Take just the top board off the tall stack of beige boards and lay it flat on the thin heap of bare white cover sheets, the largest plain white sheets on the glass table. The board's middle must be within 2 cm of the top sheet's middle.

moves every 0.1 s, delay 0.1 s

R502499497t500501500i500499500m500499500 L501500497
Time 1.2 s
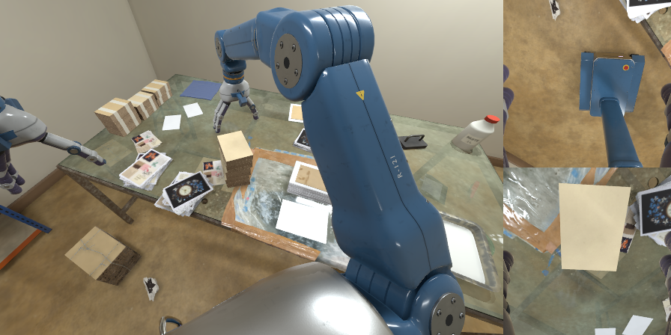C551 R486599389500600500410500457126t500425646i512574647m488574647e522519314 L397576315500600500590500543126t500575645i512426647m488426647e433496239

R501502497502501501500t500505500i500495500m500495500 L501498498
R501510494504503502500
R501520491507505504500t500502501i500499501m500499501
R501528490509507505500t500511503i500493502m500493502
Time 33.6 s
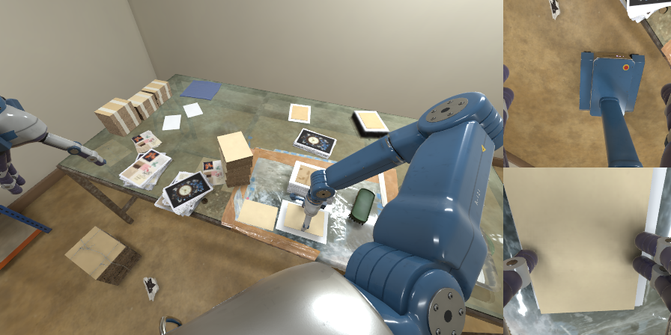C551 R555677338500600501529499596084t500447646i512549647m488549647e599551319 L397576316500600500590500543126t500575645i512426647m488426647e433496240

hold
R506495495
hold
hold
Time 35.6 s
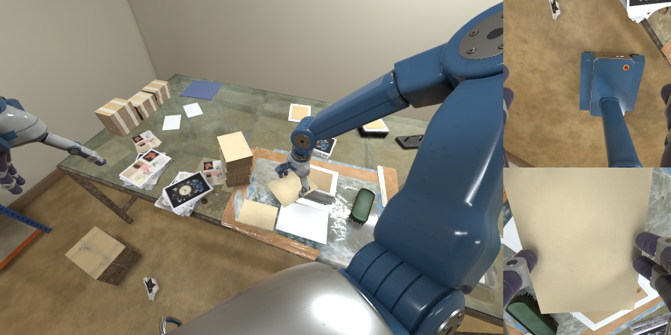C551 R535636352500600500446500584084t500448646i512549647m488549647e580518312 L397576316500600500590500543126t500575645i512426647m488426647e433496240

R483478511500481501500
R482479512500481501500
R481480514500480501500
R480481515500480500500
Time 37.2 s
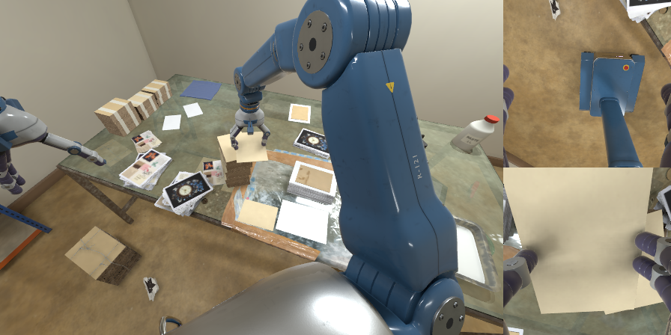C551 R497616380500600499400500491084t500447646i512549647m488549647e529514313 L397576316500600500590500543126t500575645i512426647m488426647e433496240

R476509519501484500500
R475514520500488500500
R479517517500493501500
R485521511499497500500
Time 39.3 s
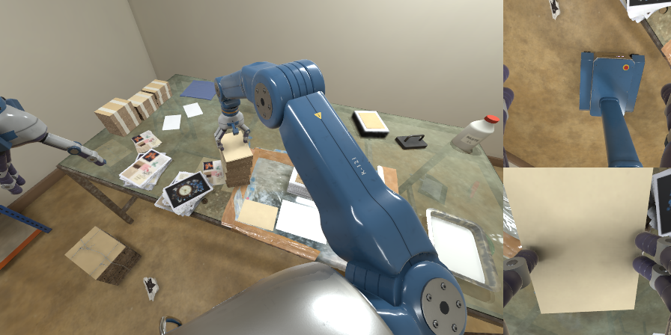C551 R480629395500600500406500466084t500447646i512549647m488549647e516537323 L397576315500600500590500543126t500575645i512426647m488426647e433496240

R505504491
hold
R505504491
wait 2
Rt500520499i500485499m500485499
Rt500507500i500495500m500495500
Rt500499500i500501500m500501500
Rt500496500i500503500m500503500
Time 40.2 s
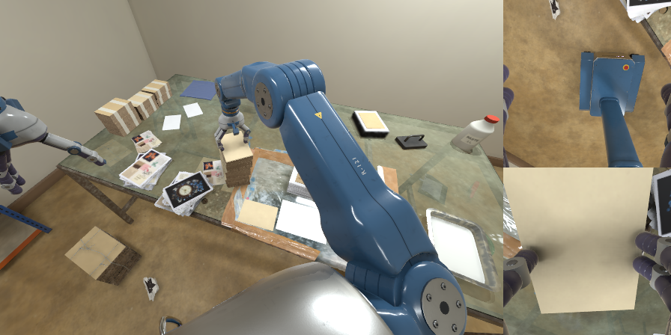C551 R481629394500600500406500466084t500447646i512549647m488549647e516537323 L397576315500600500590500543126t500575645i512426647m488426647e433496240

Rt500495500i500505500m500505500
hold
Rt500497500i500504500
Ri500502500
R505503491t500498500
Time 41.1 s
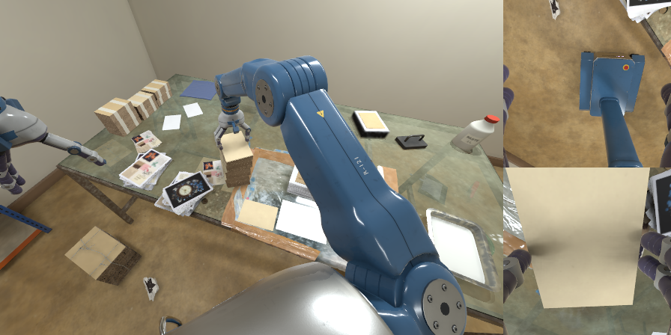C551 R481626394500600500406500466095t500441646i512554647m488554647e516535322 L397576315500600500590500543126t500575645i512426647m488426647e433496239

R516476467500494500500t500503500i500501500
R522480455499488500500
R525486450500484500500
R525495450500482500500
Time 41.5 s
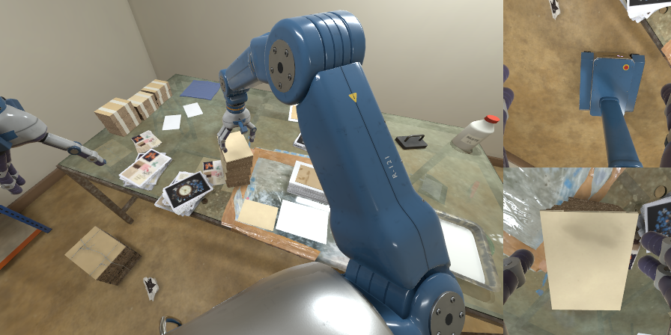C551 R486619383499600500409500459093t500444646i512554647m488554647e521520314 L397576315500600500590500543126t500575645i512426647m488426647e433496239

R525507451500481499500t500501500
R524516453499481499500
R521525457499482500500
R519533459499482500500
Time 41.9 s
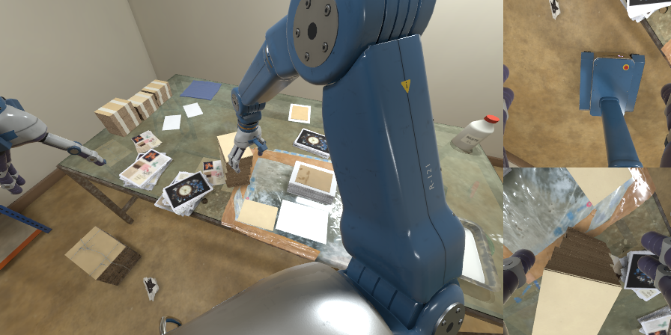C551 R497622362500600501425500434092t500445646i512554647m488554647e525508304 L397576316500600500590500543126t500575645i512426647m488426647e433496240

R517540465500482500500
R515545470500482499500
R512549476500482499500
R508551481500482500500
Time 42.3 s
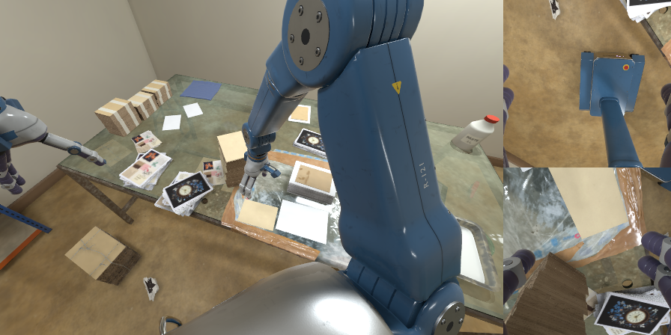C551 R504639349500600501444500417092t500445646i512554647m488554647e524509305 L397576316500600500590500543126t500575645i512426647m488426647e433496240

R506553486500482500500
R505554489500482500500
R503554492500486500500
R501552494500492501500
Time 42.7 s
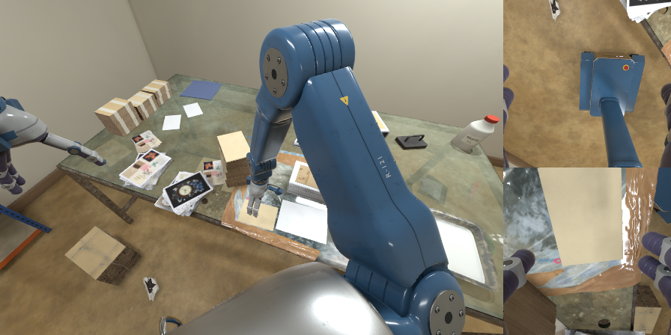C551 R506658344500600500464500407092t500445646i512554647m488554647e519522315 L397576315500600500590500543126t500575645i512426647m488426647e433496240

R500545496500496501500
R500534497
R500524498501500500500
R500515498
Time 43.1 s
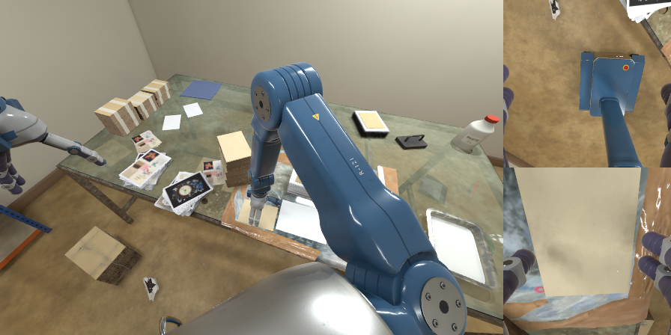C551 R506678343500600499472499404092t500445646i512554647m488554647e515538323 L397576315500600500590500543126t500575645i512426647m488426647e433496239

R500507498
hold
hold
R499499497
hold
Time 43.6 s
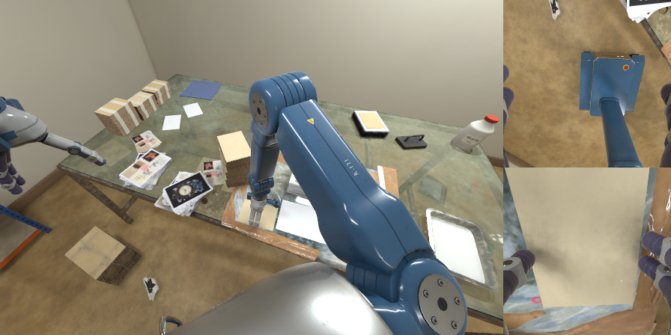C551 R506681343500600500471500404092t500445646i512554647m488554647e515542325 L397576316500600500590500543126t500575645i512426647m488426647e433496240

hold
hold
R500499498
R500501498
R500505499
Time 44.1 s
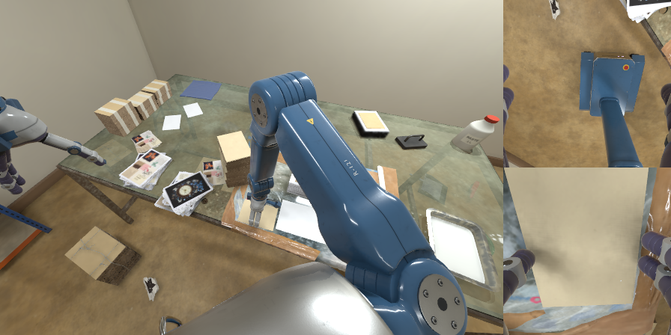C551 R506681343500600500471500404092t500445646i512554647m488554647e515542325 L397576316500600500590500543126t500575645i512426647m488426647e433496240

R499507499
R499505498
R500502498
R500502498
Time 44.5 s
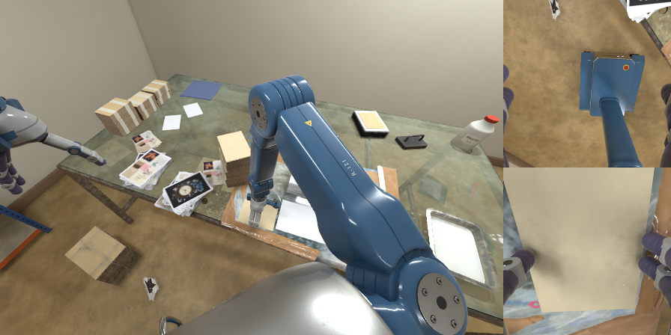C551 R506683344500600500471500404092t500445646i512554647m488554647e514544325 L397576316500600500590500543126t500575645i512426647m488426647e433496240

Ri500499500
hold
hold
R500501498t500505500i500495500m500495500
hold
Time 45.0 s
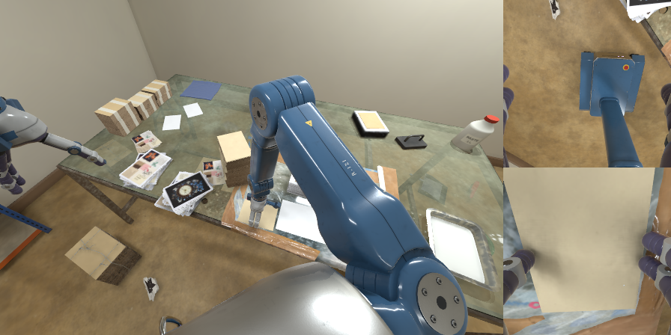C551 R506683344500600500471500404092t500445646i512555647m488554647e515545326 L397576316500600500590500543126t500575645i512426647m488426647e433496240

Ri500495500
R499500498i500494500m500494500
Rt500498500
Ri500494500m500494500
R500501498t500504501m500496501
Rt500514500i500490500m500489500
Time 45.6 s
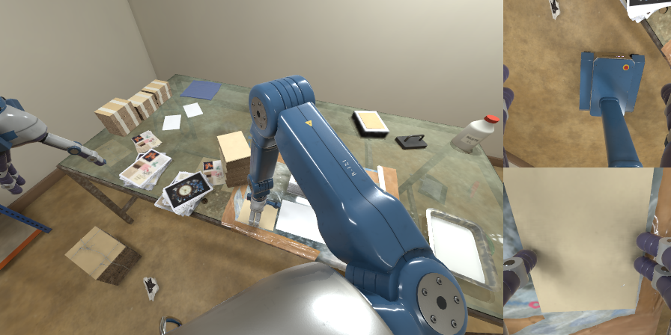C551 R506683344500600500471500404086t500446645i512549646m488549646e515544326 L397576316500600500590500543126t500575645i512426647m488426647e433496240

Rt500524499i500484500m500483500
Rt500525498i500481499m500481499
Rt500527498i500479499m500479499
hold
hold
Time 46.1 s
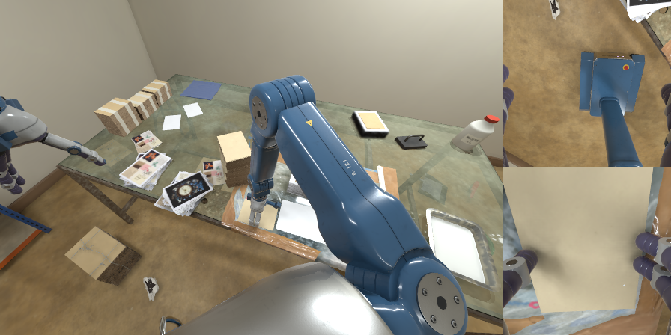C551 R506683344500600500471500404084t500447646i512549646m488549646e515544326 L397576316500600500590500543126t500575645i512426647m488426647e433496240

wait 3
R499496498
R499493498
R500490498
R500489497
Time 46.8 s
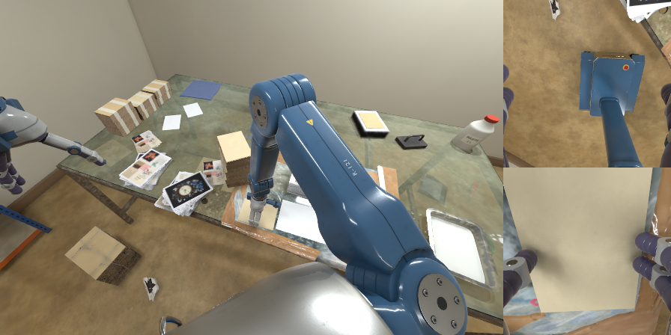C551 R506682344500600500471500404084t500447646i512548646m488549647e515543325 L397576315500600500590500543126t500575645i512426647m488426647e433496239

R500487497
R500488497
R500493498
hold
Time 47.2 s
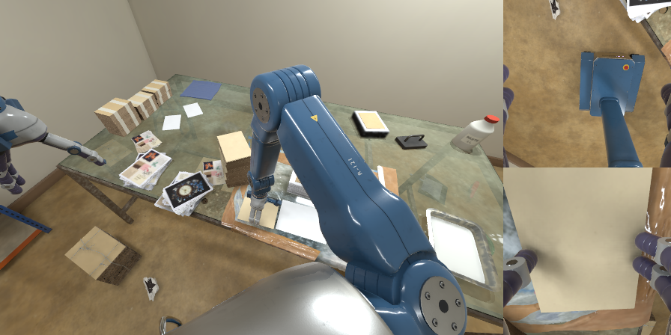C551 R506678344500600500471500404084t500447646i512548646m488549647e515539324 L397576316500600500590500543126t500575645i512426647m488426647e433496240

R499499499
R499499498
hold
R501499497
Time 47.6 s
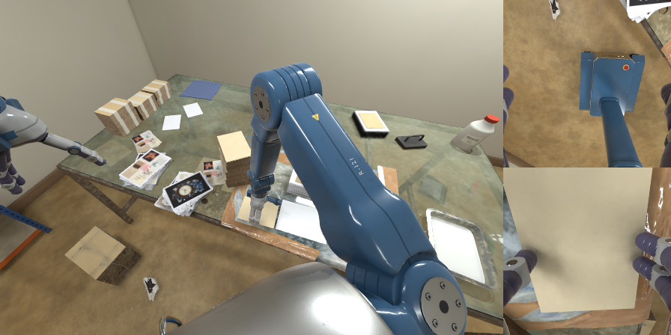C551 R506677344500600500471500404084t500447646i512548646m488549647e515538323 L397576315500600500590500543126t500575645i512426647m488426647e433496239

R509497497
R520495496500500501500
R531495494499500501500
R537495491498500500500
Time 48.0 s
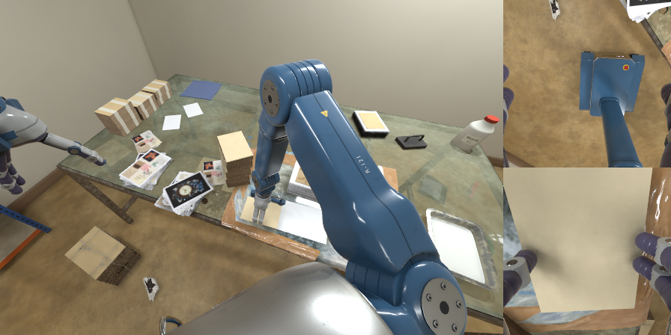C551 R511676343499600500471499404084t500447646i512548646m488549647e520537325 L397576316500600500590500543126t500575645i512426647m488426647e434496240

R540496489
R540497487500500498500
R538499486
R538500485
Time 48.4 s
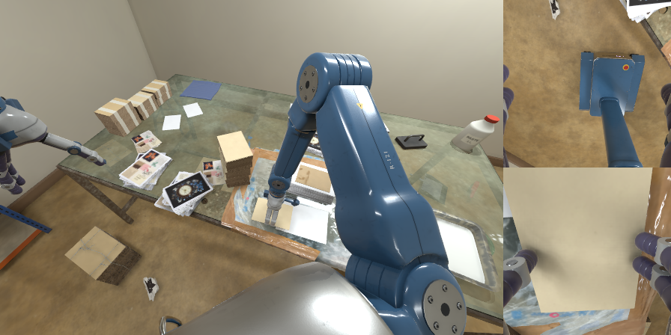C551 R521675341499600497471497404084t500447646i512548646m488549647e536536329 L397576315500600500590500543126t500575645i512426647m488426647e433496240

R542502485502501499500
R548503485
R550507486501500499500
R550510486
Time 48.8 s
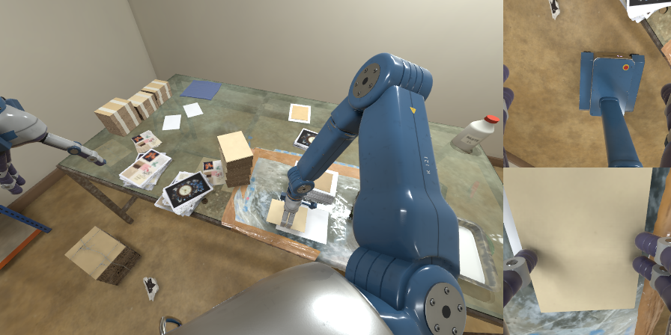C551 R539675339499600499470499405084t500447646i512548646m488549647e563538331 L397576315500600500590500543126t500575645i512426647m488426647e433496240

R542513487500501498500
R530514490
R518513493
R509510494
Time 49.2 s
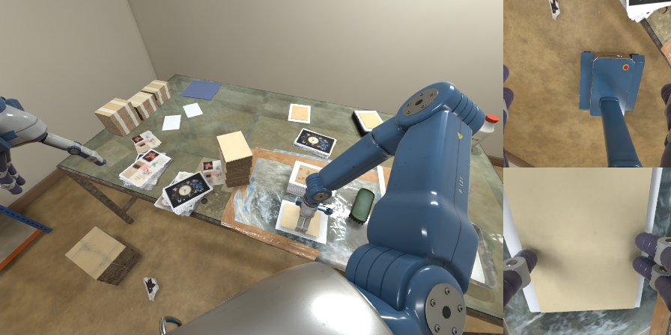C551 R552681337499600500469499405084t500447646i512548646m488549647e589549325 L396576316500600500590500543126t500575645i512426647m488426647e433496240

R505505495
R504501495
hold
hold
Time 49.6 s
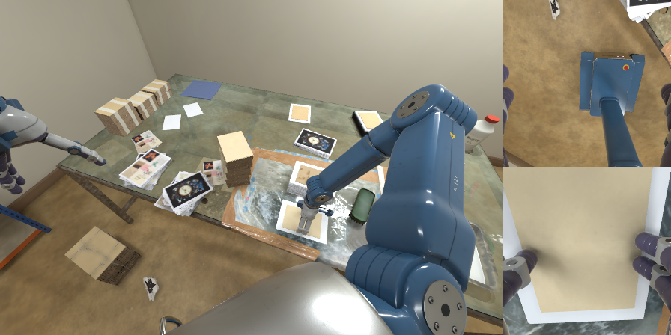C551 R553683336500600500469500405084t500447646i512548646m488549647e588551326 L397576316500600500590500543126t500575645i512426647m488426647e433496240

hold
hold
hold
R503499496
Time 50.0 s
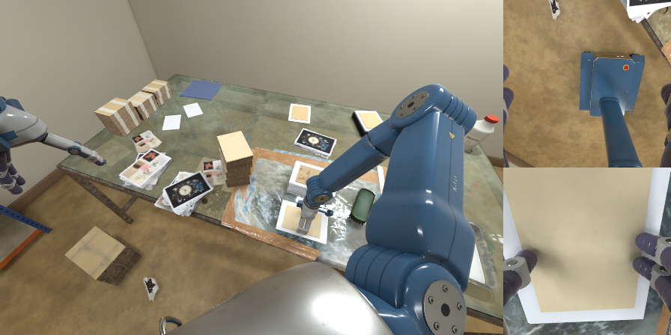C551 R553683336500600500469500405084t500447646i512548646m488549647e588550326 L397576316500600500590500543126t500575645i512426647m488426647e433496240

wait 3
Rt500515500i500489500m500488500
Rt500501500i500499500m500499500
Rt500498500i500502500m500502500
Rt500496500i500504500m500504500
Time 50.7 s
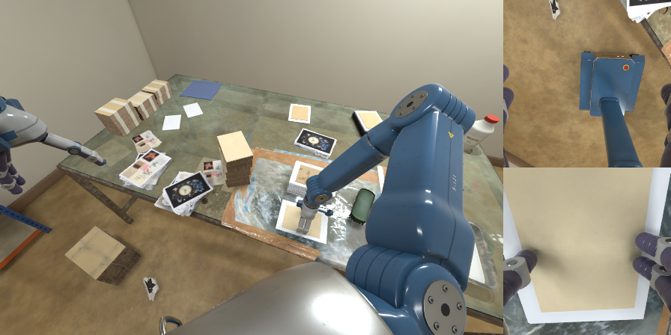C551 R553683337500600500469500405084t500447646i512549646m488549647e588550326 L397576316500600500590500543126t500575645i512426647m488426647e433496240

Rt500491500i500510500m500510500
Rt500482499i500519500m500519500
Rt500483499m500517500
Rt500485498
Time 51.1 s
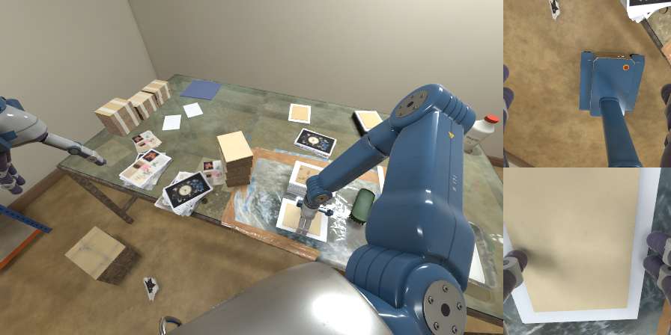C551 R553683337500600500469500405111t500434646i512562647m488563647e588550326 L397576316500600500590500543126t500575645i512426647m488426647e433496240

Rt500491498
Rt500496499
Rt500504501m500499500
Rt500507502m500499500
